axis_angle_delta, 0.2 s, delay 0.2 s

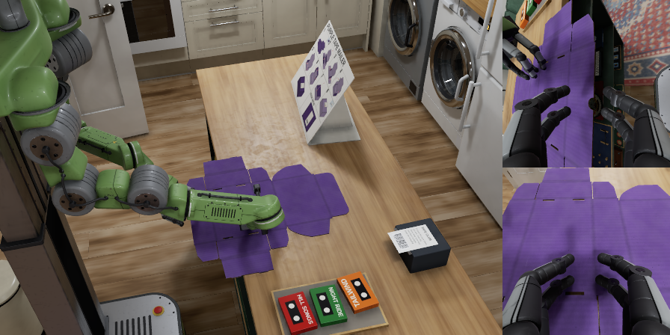R 537 -76 898, -1 65 -76, 100 2 0, 33, tips 18 -25 146, 18 25 147, -18 22 145, -18 -27 145. L 335 0 895, 56 -42 -72, -79 -1 -61, 48, tips 18 32 147, 18 -32 147, -18 -32 147, -18 32 147. Base. Camera 366 -1218 2112, 11 75 -66, 98 -19 -5

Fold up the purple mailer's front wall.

right position: -0.5 -0.1 -1.8; rotation: -0.16 0.75 0.64 0.5; gripper: 3.4; thumb: 0.0 0.0 0.0; index: 0.0 0.0 0.0; middle: 0.0 0.9 0.3; ring: 0.0 0.4 0.4
left position: 0.3 -0.1 -1.9; rotation: -0.20 0.89 -0.41 0.3; gripper: 4.8; thumb: 0.0 0.0 0.0; index: 0.0 0.0 0.0; middle: 0.0 0.0 0.0; ring: 0.0 0.0 0.0
base: 0.0 0.0 0.0
